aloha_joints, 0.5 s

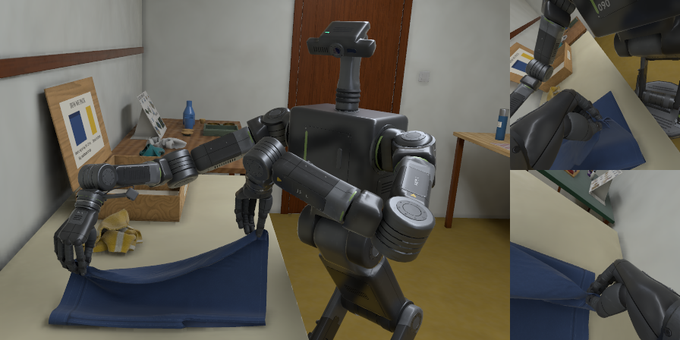R joints 62 32 -48 61 67 -62 -18, 649 -236 914, 1 1 -100, 84 55 2, 0, tips 17 34 124, 21 48 125, 5 47 125, -13 47 122, -28 49 110. L joints 74 30 -66 107 108 -85 -48, 334 26 1022, 0 1 -100, 57 82 0, 0, tips 14 -42 124, 22 -55 126, 1 -53 126, -13 -47 122, -27 -49 110. Torso joints 324. Base. Camera 1138 829 1447, -68 -70 -24, -73 69 5
[1.286, 0.522, -1.144, 1.873, 1.882, -1.486, -0.844, 0.00, 0.014, -0.042, 0.124, 0.022, -0.055, 0.126, 0.001, -0.053, 0.126, -0.013, -0.047, 0.122, -0.027, -0.049, 0.110, 1.082, 0.552, -0.833, 1.061, 1.169, -1.076, -0.311, 0.00, 0.017, 0.034, 0.124, 0.021, 0.048, 0.125, 0.005, 0.047, 0.125, -0.013, 0.047, 0.122, -0.028, 0.049, 0.110, 0.324, 0.000, 0.000, 0.000]

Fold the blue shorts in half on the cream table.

[1.230, 0.458, -1.200, 1.916, 1.791, -1.417, -0.807, 0.00, 0.021, -0.083, 0.099, 0.019, -0.031, 0.114, 0.005, -0.039, 0.118, -0.013, -0.048, 0.122, -0.027, -0.049, 0.110, 0.976, 0.615, -0.765, 1.132, 1.253, -0.957, -0.430, 0.00, 0.021, 0.075, 0.102, 0.018, 0.025, 0.112, 0.005, 0.035, 0.119, -0.013, 0.047, 0.122, -0.028, 0.049, 0.110, 0.324, 0.000, 0.000, 0.000]
